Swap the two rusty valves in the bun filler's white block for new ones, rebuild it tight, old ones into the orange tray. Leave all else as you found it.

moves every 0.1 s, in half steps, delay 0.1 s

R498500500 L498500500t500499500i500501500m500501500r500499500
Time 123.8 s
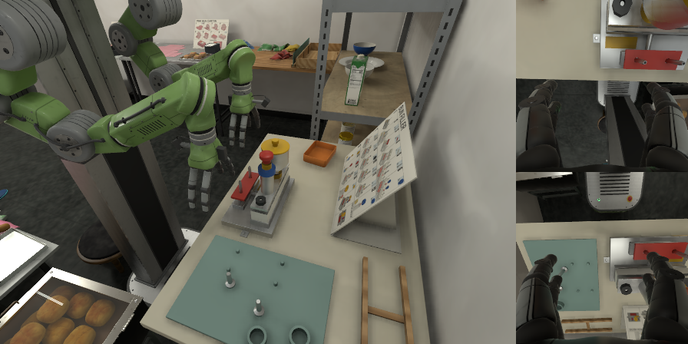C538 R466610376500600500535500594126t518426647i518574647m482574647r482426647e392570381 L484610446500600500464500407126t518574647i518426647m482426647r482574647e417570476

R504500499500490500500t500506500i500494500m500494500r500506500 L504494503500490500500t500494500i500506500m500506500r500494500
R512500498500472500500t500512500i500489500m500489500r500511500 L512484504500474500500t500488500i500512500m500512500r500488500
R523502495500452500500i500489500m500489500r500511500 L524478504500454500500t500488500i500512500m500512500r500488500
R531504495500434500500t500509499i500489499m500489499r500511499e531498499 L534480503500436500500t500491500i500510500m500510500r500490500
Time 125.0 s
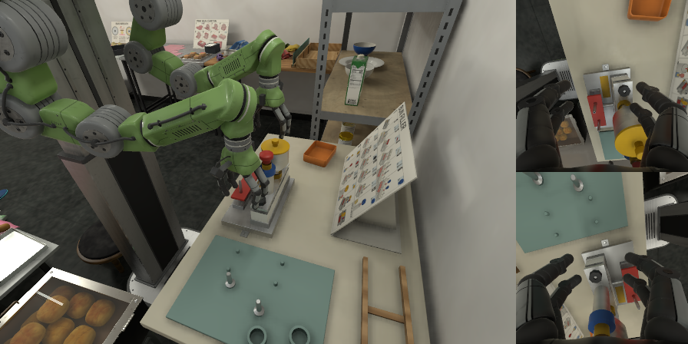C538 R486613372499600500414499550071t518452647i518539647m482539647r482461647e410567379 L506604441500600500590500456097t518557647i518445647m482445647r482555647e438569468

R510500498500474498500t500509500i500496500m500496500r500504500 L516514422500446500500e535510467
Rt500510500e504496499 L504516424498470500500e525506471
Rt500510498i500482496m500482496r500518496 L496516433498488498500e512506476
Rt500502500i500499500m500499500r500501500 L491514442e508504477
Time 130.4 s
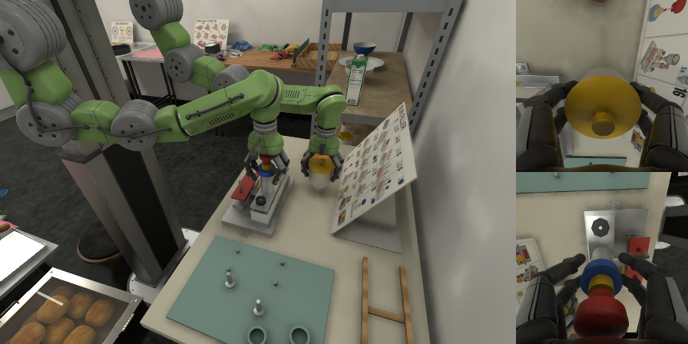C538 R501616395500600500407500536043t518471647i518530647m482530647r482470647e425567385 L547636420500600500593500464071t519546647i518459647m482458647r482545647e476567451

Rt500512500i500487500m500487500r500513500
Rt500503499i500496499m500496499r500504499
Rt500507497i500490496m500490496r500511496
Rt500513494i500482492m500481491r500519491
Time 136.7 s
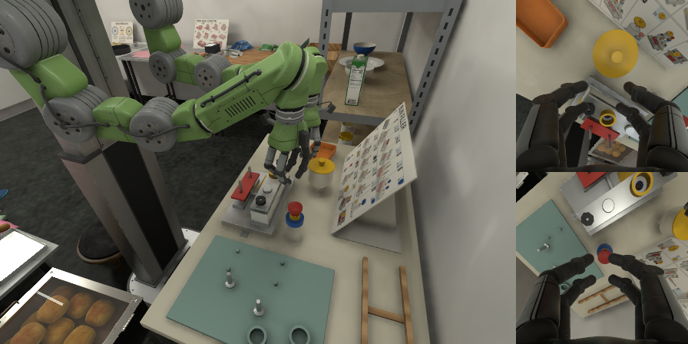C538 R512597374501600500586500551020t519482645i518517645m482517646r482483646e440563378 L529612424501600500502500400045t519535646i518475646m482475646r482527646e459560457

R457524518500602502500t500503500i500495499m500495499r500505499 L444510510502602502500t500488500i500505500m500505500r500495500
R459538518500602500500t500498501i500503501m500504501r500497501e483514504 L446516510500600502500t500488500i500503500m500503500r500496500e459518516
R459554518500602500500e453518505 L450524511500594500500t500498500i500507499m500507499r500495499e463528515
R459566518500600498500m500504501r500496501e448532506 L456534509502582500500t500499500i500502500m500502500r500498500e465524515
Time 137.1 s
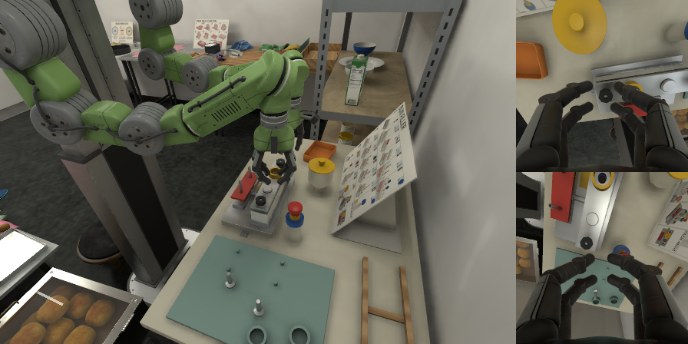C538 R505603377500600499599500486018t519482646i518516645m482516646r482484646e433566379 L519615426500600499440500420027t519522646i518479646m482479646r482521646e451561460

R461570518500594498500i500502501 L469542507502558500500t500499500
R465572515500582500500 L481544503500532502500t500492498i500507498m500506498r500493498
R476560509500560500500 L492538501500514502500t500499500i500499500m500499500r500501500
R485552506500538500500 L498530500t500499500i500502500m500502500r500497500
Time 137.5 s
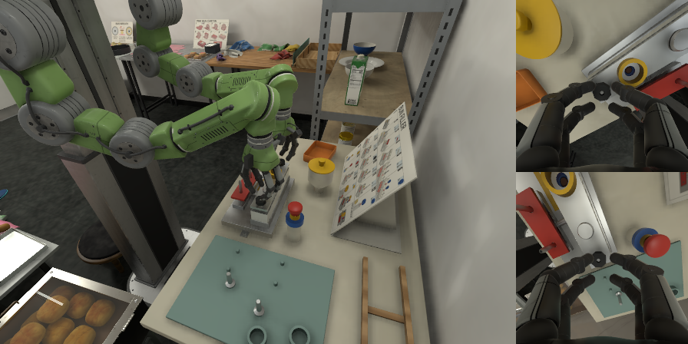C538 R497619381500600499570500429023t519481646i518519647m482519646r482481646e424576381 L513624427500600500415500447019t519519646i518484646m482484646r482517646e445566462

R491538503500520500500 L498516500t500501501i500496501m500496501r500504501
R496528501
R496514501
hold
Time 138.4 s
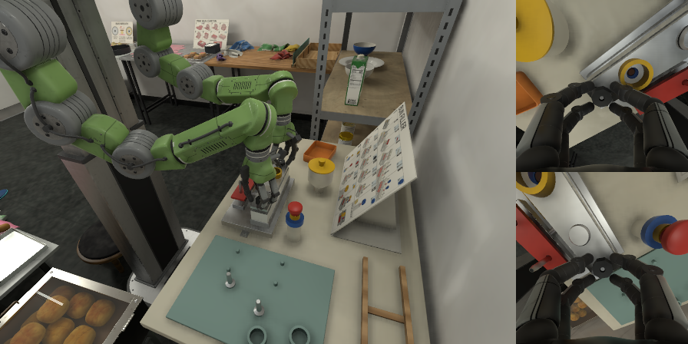C538 R496627381500600500561500421021t519481646i518518647m482519646r482481646e421584381 L513627427500600500415500448021t519518646i518482646m482481646r482519646e445568462

R500498500t500505500i500495500m500495500r500505500 Lt500496500i500504500m500504500r500496500
Rt500505500i500495500m500495500r500505500 Lt500496500i500504500m500504500r500496500
R498498500t500505500i500495500m500495500r500505500 Lt500496500i500504500m500504500r500496500
Rt500499500i500494500m500499500r500505500 Lt500496500i500500501m500504500r500496500
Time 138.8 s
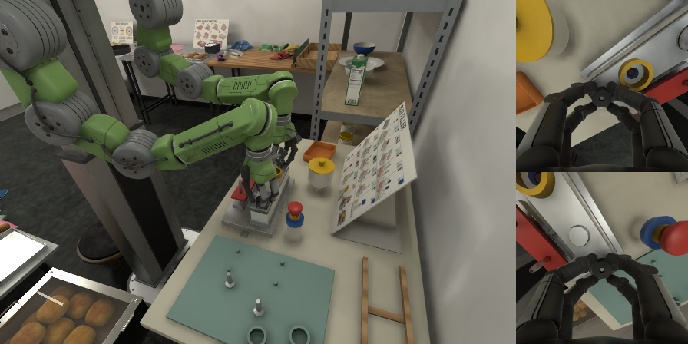C538 R496627381500600500561500421010t519487647i518513647m482513647r482487647e422584381 L513627427500600500415500448012t519513646i518486647m482486646r482514646e445568462

Ri500499500r500505500 L498498500t500496500i500499500m500504500r500495500
R498500500500492500500t500504498i500495498m500495498r500503498 L498498500500492500500t500495500m500505500r500501500
R498500500500454500500t500511496i500489494m500487495r500510495 L498498500500454500500t500495500m500505500r500501500
R498498500500414500500t500515494i500481491m500481492r500517491 L498498502500414500500t500497499i500507498m500505498r500494498
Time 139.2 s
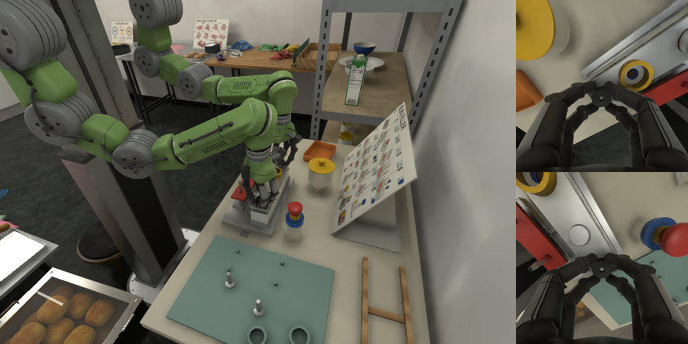C538 R496627381500600500566500425009t519487646i518512647m482512647r482490647e422584381 L513627427500600500419500442009t519510647i518485647m482488647r482513647e445568462

R498498500502394500500t500510496i500484492m500487494r500514493 L500498502500396498500t500493496i500514495m500513494r500486495
R498498500502392500500i500483492m500488494r500515493 L498500502500392498500t500488493i500519492m500519490r500480491
R498498502500390498500t499510496i500481492m500486494r500516493 L498498500500390500500t500486492i500518492m500520490r500481491
R496496501500390498500t499512495i500479490m500485493r500518491 L498498500500390500500
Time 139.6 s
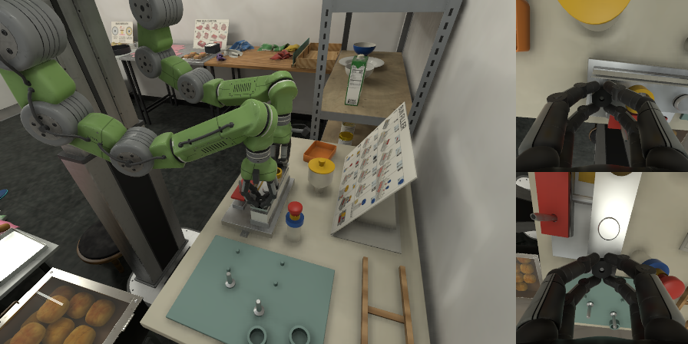C538 R496627381500600500600500493005t519490646i518511646m482509645r482491646e421582381 L513627427500600500482500402004t519509646i518489646m482490646r482510646e445571462

R496496501500390500500m500484493r500519491 L498498500500390500500r500483492
R498498502500390500500m500483491r500518491 L498498500500390500500t499488494
R498498502500390500500i500480490 L498498502500390500500
R496498501500390500500 L498498502500390500500
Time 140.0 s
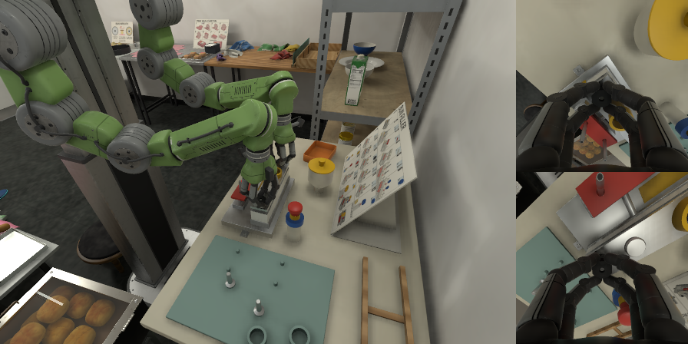C538 R496627381500600500573500569005t519490646i518511647m482509645r482492646e420580381 L513627427500600500561500420003t520508646i518489646m482490646r482510646e445575462

R496498501500390500500 L498498502500390500500
R496498501500390500500 L498498502502390500500
R494498499498392500500t499512494m500484492 L498498500502392500500
R494498499498392500500 L498498500500392500500
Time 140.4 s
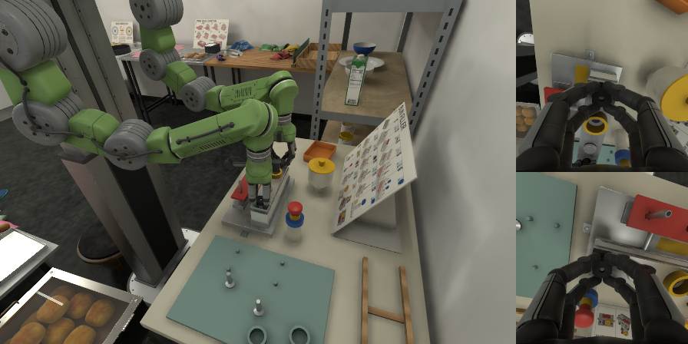C538 R496627381500600500489500599005t519490646i518511647m482509645r482492646e420576381 L514627427500600500600500501003t519508646i518489646m482491646r482510646e446579462

R496498499500390500500r500516492 L496498501500390500500
R494498499500390500500 L496498499500390500500
R494498499500392500500r501517491 L498498500500390500500
R496498497500390500500i501479489r501517492 L496498499500390500500
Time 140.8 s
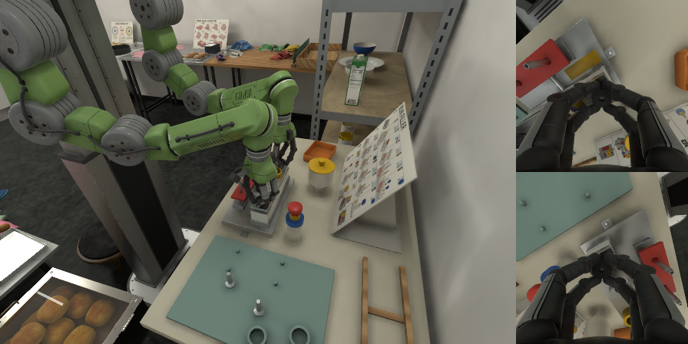C538 R496627382500600500426500567004t519490646i518511646m482509645r482491646e419574381 L514627427500600500575500567003t519508646i518489646m482491646r482510646e446582462

R496498497500390500500 L496498499502390500500
R496498497500392500500i501480490e498478500 L498498500500392500500
R496498497500390500500 L498498500500392500500
R496498497500390500500 L496498499500390500500
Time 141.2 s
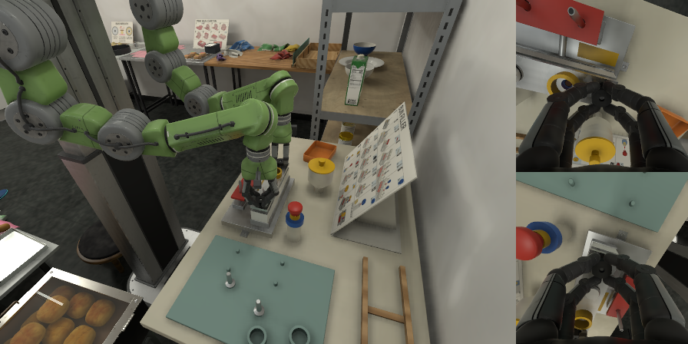C538 R496627382500600500400500492005t519490646i518511646m482508645r482491646e419570381 L514627427500600500502500600003t519508646i518489646m482491646r482510646e447585461

R496498497500390498500i501480490m501485493r501517492 L496498499500390500500
R498498498500392498500 L498498500500392500500
R498498498500392500500 L498498500500392500500
R498498498500390500500 L498498500500390500500
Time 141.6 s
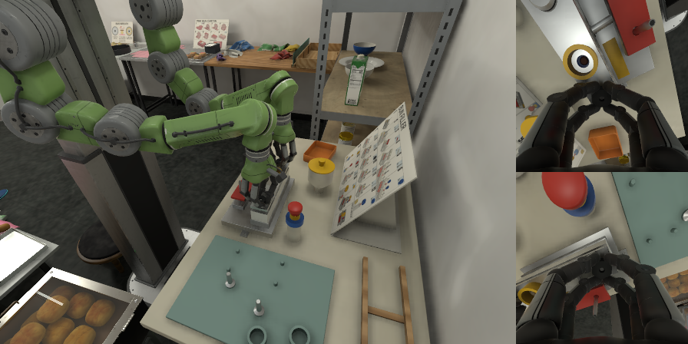C538 R496627381500600500447500415005t520490646i518511646m482508645r482491646e419566381 L513627427500600500421500562003t519508646i518489646m482491646r482510646e448589461

R498498498500390500500 L498498500500390500500e504502499
R498498498500390500500 L498498500500390500500
R498498500500390500500t498513494i501480490m501485493r501518491e502492500 L498498500500390500500
R498498500500398500500i501480490m501485493r501517491 L498498500500398500500e504506499
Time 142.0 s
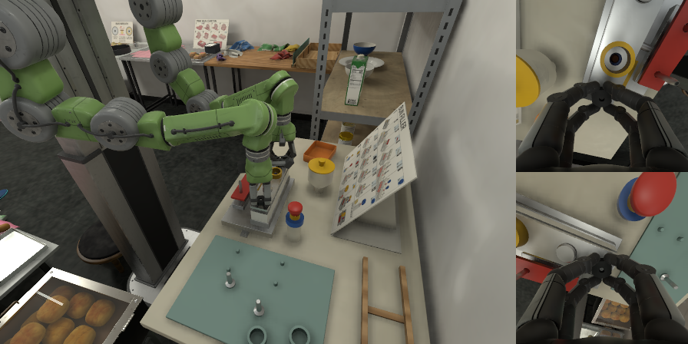C538 R496627381500600500527500404004t520490646i518511646m482507645r482494645e418563381 L513627427500600500401500483003t519508646i518489646m482491646r482510646e449590460

R498498502500438500500i501479490m501487494r501514494 L498498500500438500500
R498498502500478500500i501479490m501487494r501513494 L498500500500478500500
R498498502t498511495i501481491m501490495r501510496 Lt498488494i501516492m501518490r501483492
Rt498510496i501484493m501491496r501508497 L498498500i501517492m501518490r501483492
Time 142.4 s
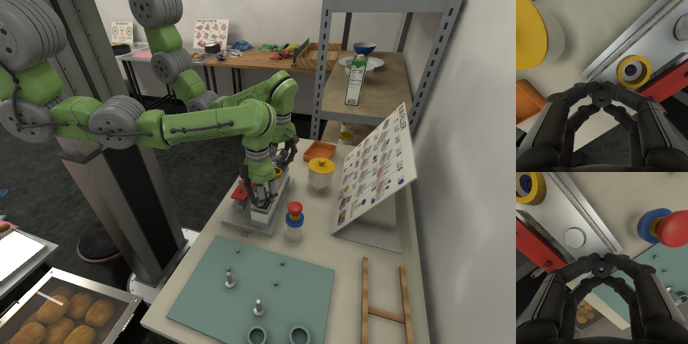C538 R496627381501600500553499415005t520490646i518511646m482507645r482494645e418562381 L513627427500600500410500456003t519508646i518489646m482491646r482510646e449590460

Rt498511495i501481491m501489495r501510495 Li501517492m501518490r501483492
Rt499509496i501484493m501491496r501508496 Lt499493497i501510496m501512495r501489496
Rt500503499i500495498m500497499r500503499 Lt500498499i500504499m500504499r500496499
R498498502500504500500t500499500i500501500m500501500r500499500 L498498500498504500500t500501500i500499500m500499500r500501500
R498500502500514500500i500501500m500501500r500499500 L498500500498514500500t500501500i500499500
R498500502500528500500t499498500i500501500m500502500r500498500 L498500500500528500500t500502499i500499499m500499499r500501499
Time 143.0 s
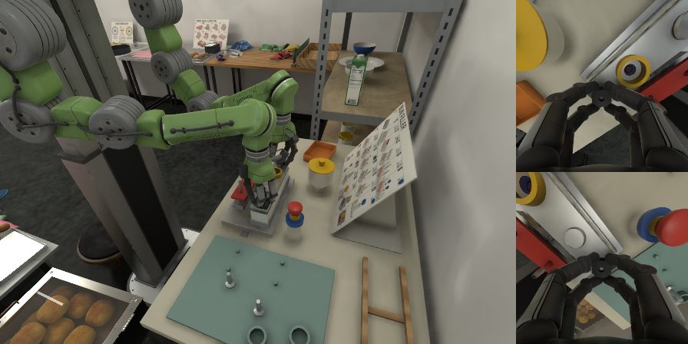C538 R496626381500600500550500414008t520489646i518513647m482509646r482493645e418562381 L513627427500600500409500459007t519510646i518487646m482489646r482511646e449590460

R500500502500560500500t499497500i500502500m500502500r500497500 L498500500500560500500t500502500i500498500m500498500r500502500
R500500500500592500500t499494500i500505500m500507500r500491501 L500500500500592500500t500507500i500495500m500494500r500506500
R500498500500606500500t499491500i500507499m500510500r500486501 L500498500500606500500t499508500i500493500m500491500r500508500
R500498500500608500500t499491500r500484501 L498498500500608498500t499507500m500491500r500507500
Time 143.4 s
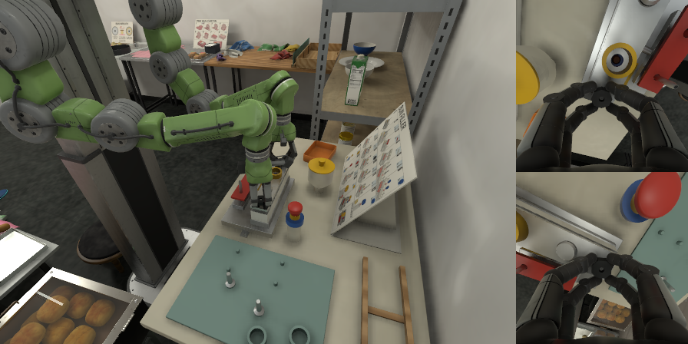C538 R496627381500600500501500400016t519485646i518516647m482513646r482491645e418564381 L513627427500600500400500510015t519514646i518484646m482486646r482515646e449589460

R500498502500608500500t499497500i500503500m500505501r500486501 L498500500500608498500i500498500r500503500
R498500500500608500500r500496501 L498500502500606500500t500501501m500499501
R498498500498608500500r500502501 L498498502500606500500
R498498500500608500500t500501500i500499500 L498498502500606500500
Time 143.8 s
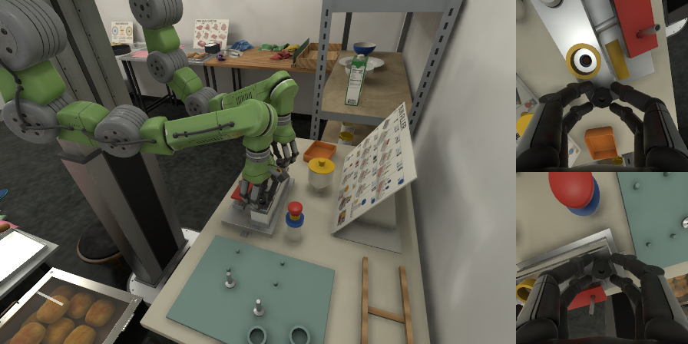C538 R496627381500600500428500430025t518480646i518520647m482520646r482477646e419568381 L513627427500600500438500579023t518519646i518480646m482479647r482520646e448587461

R498498500500608500500 L498498500500608500500
R498500500500608500500 L498498500500608500500i500500501
R498500502500606500500 L496500499500606500500i500499501
R498498500498606500500 L498498500500606500500
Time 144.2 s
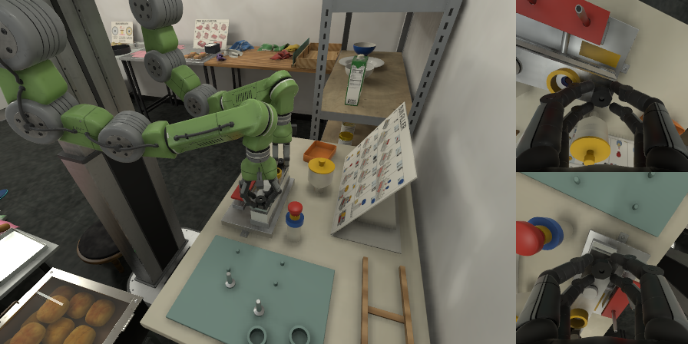C538 R496627381500600500400500504024t518480646i518520647m482520647r482480647e419572381 L514627427500600500514500599023t519519647i518481646m482480647r482520646e447585461

R498498500500608500500 L498500500500608498500
R498498500500606500500 L498498500500608498500
R498498500500606500500 L498498502500608500500
R498500502500608500500 L496500499500606500500
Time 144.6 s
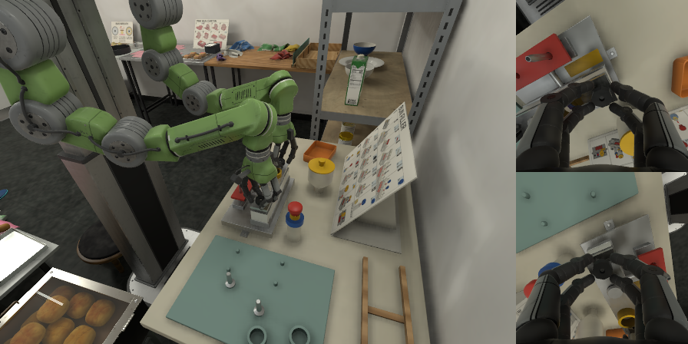C538 R496626381500600500441500581024t518480646i518520647m482520647r482480647e420576381 L514627427500600500587500549023t519519647i518481647m482482646r482520646e446581462

R498500500500608500500 L496500499500606500500m500498500
R498498500500606500500 L498498500500606500500
R498500500500608500500 L498498502500608498500
R498500502500608500500 L498498500500608498500
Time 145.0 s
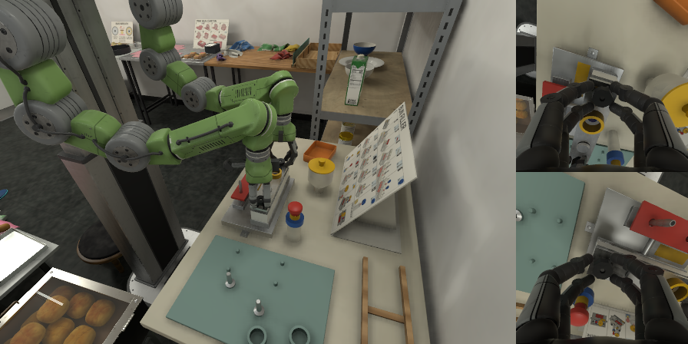C538 R496626381500600500509500600024t518480646i518520647m482520647r482480647e420579381 L513627427499600500598501481023t519519647i518481647m482481647r482520646e446579462

R496498501500606500500 L498500500500606500500
R498498500500606500500 L498498502500608500500
R498500500500606500500 L498498502500608500500
R498498500500608500500 L498500500500606500500
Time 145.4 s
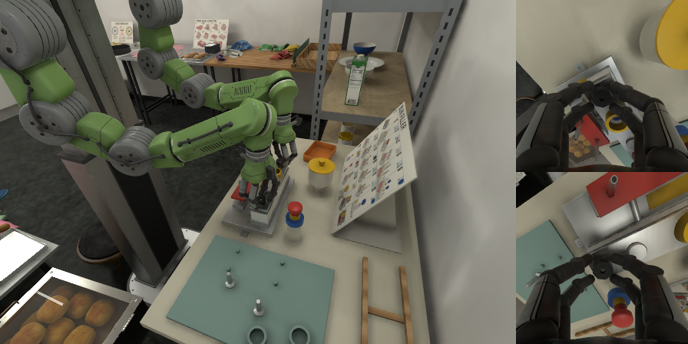C538 R496627381500600500578500563024t518480646i518520647m482520647r482480647e421582381 L513627427500600500554500416023t519519647i518481647m482480646r482520646e446576462

R498498500500608500500 L498498500498606500500
R498498500500608500500 L496500499498608500500r500501501
R498500500500606500500 L498500500500608498500
R498500500500606500500 L498498500500608498500
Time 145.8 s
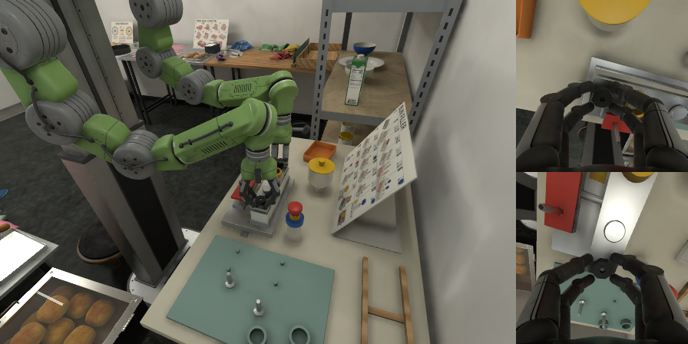C538 R496626381500600500599500486024t518480646i518520647m482520647r482480647e422585381 L513627427500600500476500403023t519519647i518481647m482480646r482519646e445572462

R498498500500606498500 L498498500500606500500e500468500
R498498500500600500500 L498498500500598500500
R498498500500562500500 L498498502500562500500
R498500500500522500500 L498500502500522500500
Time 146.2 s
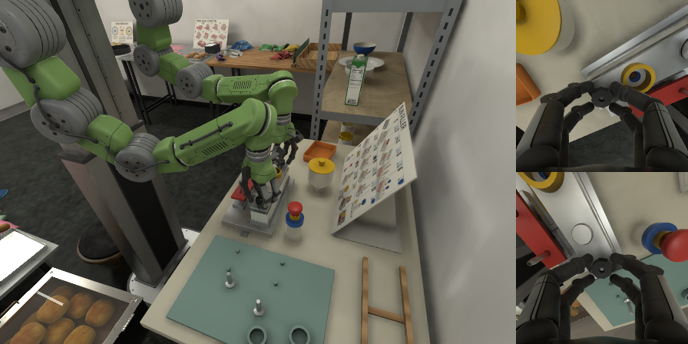C538 R496627381500600500564500423024t518480646i518520647m482520647r482480647e422587381 L513627427500600500417500444023t519519647i518481647m482480646r482519647e445567462

hold
L498498500
L498498500500500500500
hold
R498498502t500504500i500495500m500495500r500505500 L498498500t500495500i500505500m500505500r500495500
hold
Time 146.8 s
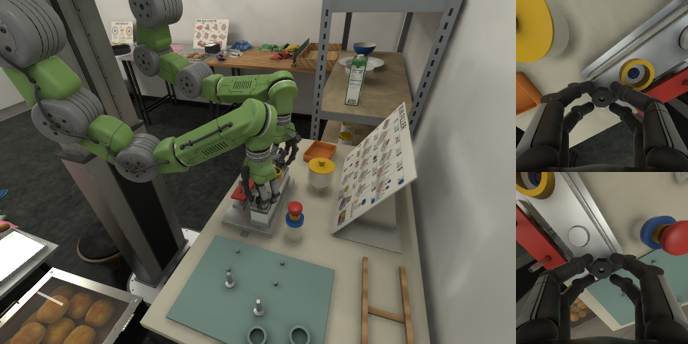C538 R496627381500600500561500421024t518480646i518520647m482520647r482480647e422587381 L513627427500600500415500448023t519519647i518481647m482480646r482519647e445567462

Rt500504500i500495500m500495500r500506500 Lt500495500i500505500r500495500
R498496502t500504501i500495500m500495500r500506500 L498496500t500495500i500505500m500505500r500495500
Rt500504500i500495500m500495500r500506500 Lt500495500i500505500m500505500r500495500
Rt500505500i500495500m500495500r500506500 Lt500495500i500505500m500505500r500495500
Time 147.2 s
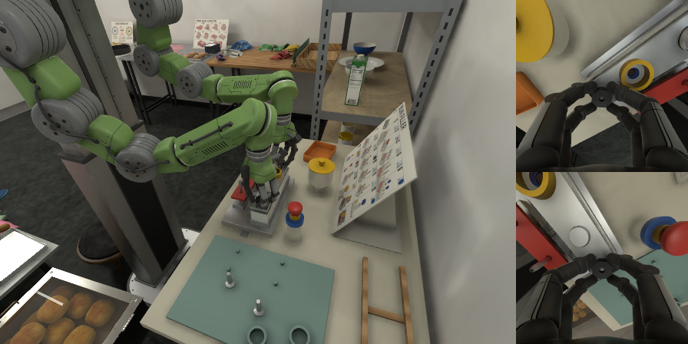C538 R496626381500600500561500421013t518486647i518514647m482514647r482487647e422587381 L513627427500600500415500448010t519513647i518487647m482486647r482513647e445567462

Rt500506500i500499500m500497500r500501500 Lt500500499i500505500m500500499r500494500
Rm500500499 Lt500496498i500504498m500505498r500496498
R498500500500476500500t500504498i500491496m500492496r500510496 L498500502500476500500t500491496i500511495m500513495r500489495
R498500500500432500500t500508495i500483492m500484492r500517492 L498500502500432500500t500486494i500518491m500520491r500482491
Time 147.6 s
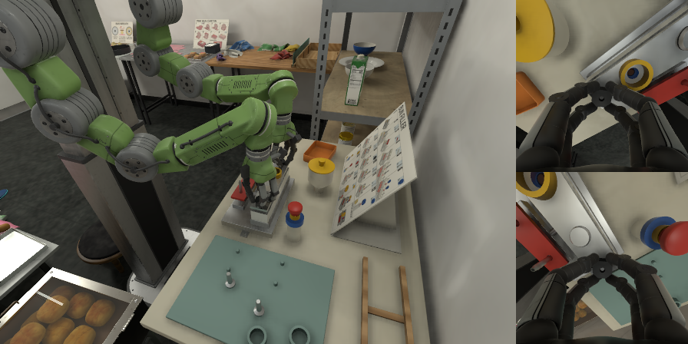C538 R496626382500600500561500421008t518489647i518514648m482512647r482488648e422587381 L513627427500600500415500448007t519512647i518489647m482486647r482511648e445567462

R498498500500402500500i500482492r500518492 L498498500500402498500t500486493i500519490m500521490r500481490
R498498500500392498500t500508496m500485494 L496496499500392498500t499488495r500482491
R498496500500390498500t500509496i500482492m500485494r500519491 L498496500500390500500m500517492
R496496501500390500500t500510495i500480491m500484493r500520490 L498496500500390500500i500516492
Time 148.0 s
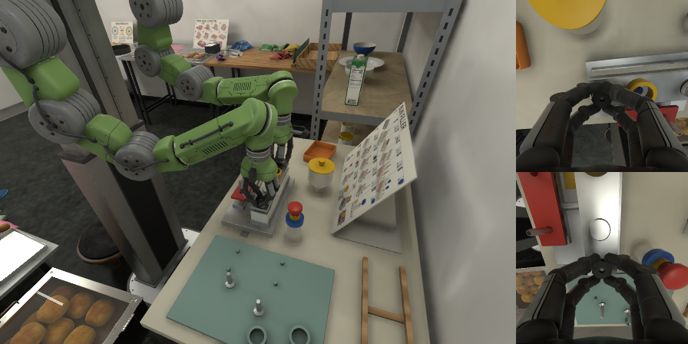C538 R496627381500600500596500473005t519491646i518511646m482509645r482490647e422585381 L513627427500600500463500407000t519506644i518493645m482492645r482508645e445570462

R496496501500390500500t499510495i500481491m500483492r500519491 L496496499500390498500
R496496501500390500500 L496496499500390498500
R496496501500390500500i500481491 L498496500500390500500
R496496501500390500500 L498496500500390500500
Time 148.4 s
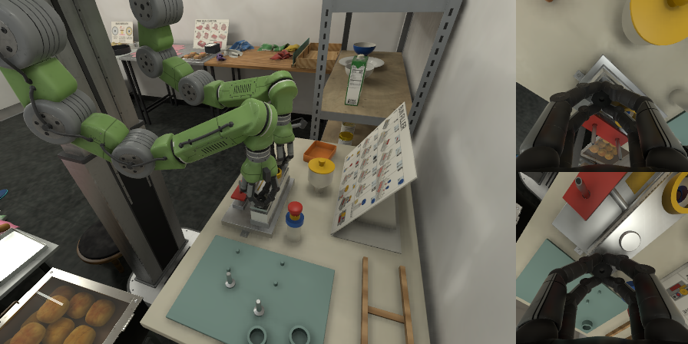C538 R496627381500600500585500552000t520493645i518509646m482507645r482493646e421583381 L513627427500600500543500410000t519505645i518493645m482492645r482507645e445574462

R496496501500390500500 L496496499500390500500
R496496501500390500500 L496496499500390500500
R496496499500392500500 L498496500500390500500
R496496499500392500500 L498496500500392500500
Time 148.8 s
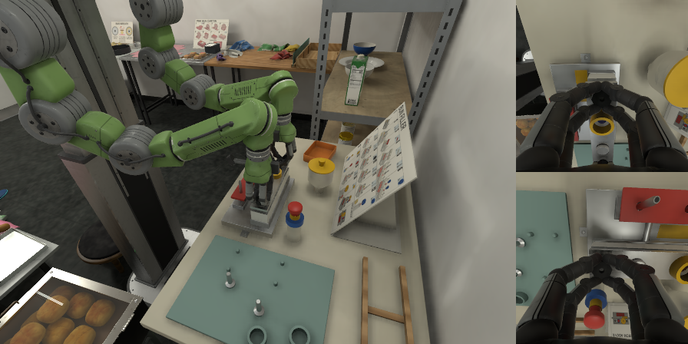C538 R496627381500600500519500598000t520493645i518508646m482506645r482493646e420581381 L513627427500600500596500470000t519505645i518493645m482492645r482508645e445577462

R496496499500390500500 L496496499500392500500
R496496499500390500500 L498496500500390500500
R496496499500392500500 L498496500500390500500
R496496499500390500500 L498496500500390500500
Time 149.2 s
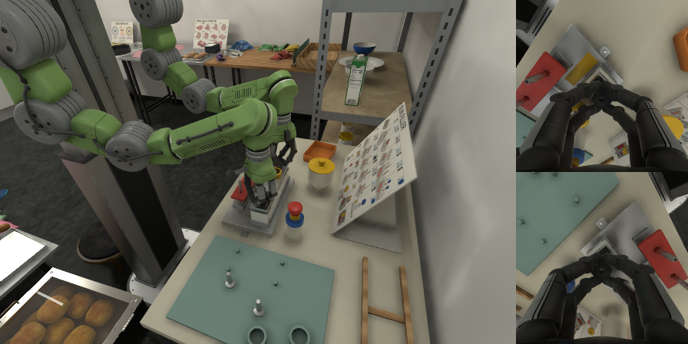C538 R496626382500600500441500581000t520493645i518508646m482506645r482493646e420578381 L513627427500600500587500550000t519505645i518493645m482492645r482508645e446581462

R496498499500390500500 L498496500500392500500
R498498500500390500500 L498496500500392500500
R498496500500392500500 L498498500500390500500
R498496500500392500500 L498498500500390500500
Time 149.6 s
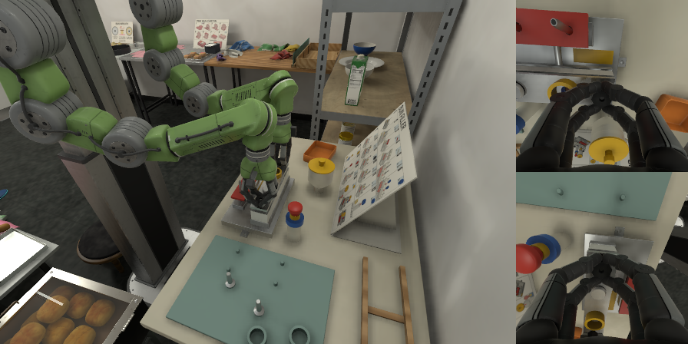C538 R496626381500600500400500502000t520493645i518508646m482506645r482493646e419574381 L513627427500600500513500599000t519505645i518493645m482492645r482508645e447585461

R498498500500390500500 L498496500500390500500
R498498500500390500500 L498498500500390500500
R498498500500390498500 L498498500500390500500
R498498500500390498500 L498498500500392500500
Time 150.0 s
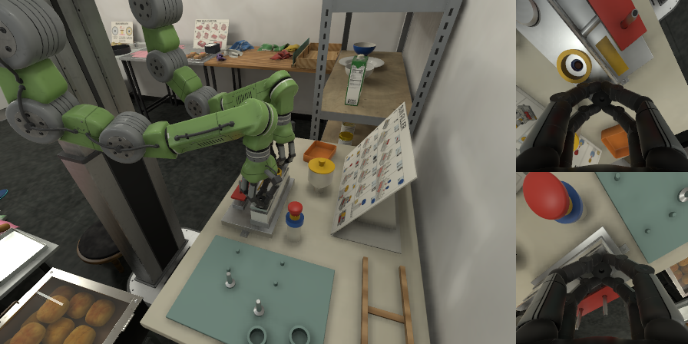C538 R496626381500600500424500435000t520493645i518508646m482506645r482493646e419572381 L513627427500600500443500582000t519505645i518493645m482492645r482508645e448587461

R498498502500390500500 L498498500500392500500
R498498502500390500500 L498498500498390500500
R498498502500390500500 L498498500498390500500
R498498502500392500500 L496498499500392500500
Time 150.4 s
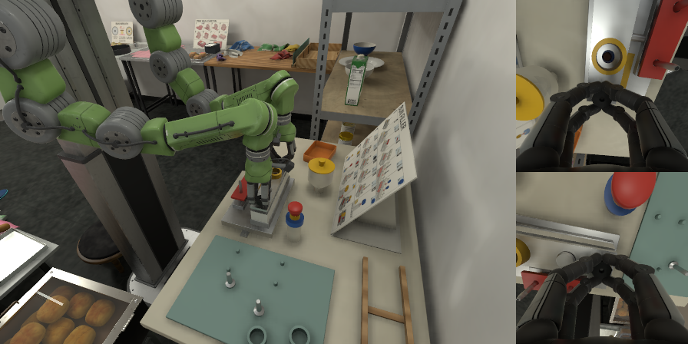C538 R496626381500600500506500400000t520493645i518508646m482506645r482493646e419568381 L513627427500600500400500504000t519505645i518493645m482492645r482508645e449590460

R498498502500416500500 L498498500500416500500
R498498502502458500500 L498498500500458500500
hold
Re500470500 Le502502498
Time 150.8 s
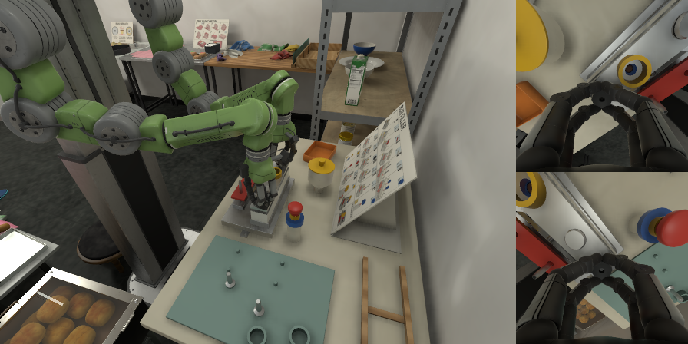C538 R496626381500600500553500415000t520493645i518508646m482506645r482493646e419566381 L513627427500600500410500457000t519505645i518493645m482492645r482508645e449591460

hold
hold
hold
R496498501500502500500t499508496i500484492m500486493r500516492 Lt499492496i500514493m500515493r500485493
R496498501500504500500t499500499i500495497m500497497r500505496 L498498500500504500500t499501499i500504498m500504498r500495497
